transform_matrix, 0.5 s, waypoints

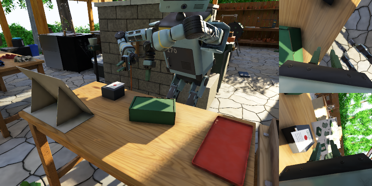R 528 -197 178, 94 31 -12, 12 4 99, 30. L 440 9 130, 17 8 -98, -85 -49 -19, 32. Base. Camera 1204 758 511, -61 -67 -42, -73 68 -1
right matrix: -0.315 0.118 0.942 0.528 0.949 0.035 0.313 -0.197 0.004 0.992 -0.123 0.178; gripper: 0.030
left matrix: 0.494 -0.852 0.174 0.440 -0.869 -0.488 0.081 0.009 0.016 -0.191 -0.981 0.130; gripper: 0.032
base: 0.000 0.000 0.000

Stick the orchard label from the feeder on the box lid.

right matrix: -0.277 0.187 0.943 0.515 0.961 0.048 0.273 -0.191 0.006 0.981 -0.193 0.160
left matrix: 0.892 -0.441 0.095 0.464 -0.449 -0.889 0.091 0.102 0.045 -0.124 -0.991 0.154; gripper: 0.024
